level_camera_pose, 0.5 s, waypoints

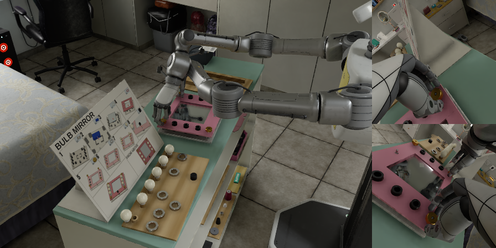R -25 861 1442, 0 100 0, -24 0 -97, 28, tips 15 28 134, 25 73 135, 7 73 135, -11 43 71. L -99 860 1224, 0 100 0, 46 0 89, 28, tips 15 -29 134, 26 -73 135, 7 -73 135, -11 -44 71. Base. Camera 1740, 0 59 81, 100 1 0
R494715610500600500476500403028t500500500i500500500m500500500r500500500 L475715556500600500546500589028t500500500i500500500m500500500r500500500 B500500500

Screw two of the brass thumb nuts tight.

R494715610500600500474500403018i500491500m500493500r500500501 L475715556500600500547500588020t500498500i500507500m500502500
